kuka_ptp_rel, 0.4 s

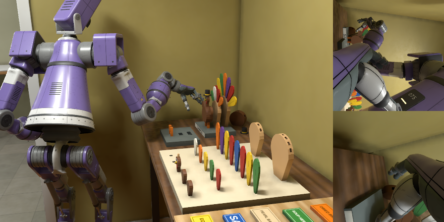R joints 22 23 29 116 -19 -85 3, 348 -572 112, -30 -53 -80, 77 -63 13, 96, tips 15 -12 123, 24 106 124, 6 107 125, -10 40 66. L joints -12 18 -13 110 130 -92 7, 104 34 179, -57 -44 70, -57 82 4, 96, tips 15 12 123, 21 -106 124, 4 -106 125, -13 -107 122. Torso joints 421. Base. Camera -1471 -565 583, 96 8 -27, 8 -100 -3

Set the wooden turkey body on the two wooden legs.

R: PTP_REL {A1 10.29, A2 -9.51, A3 2.64, A4 -8.51, A5 -10.45, A6 12.94, A7 -23.28}
L: PTP_REL {A1 -0.04, A2 0.01, A3 0.01, A4 0.15, A5 -0.02, A6 0.05, A7 0.04}
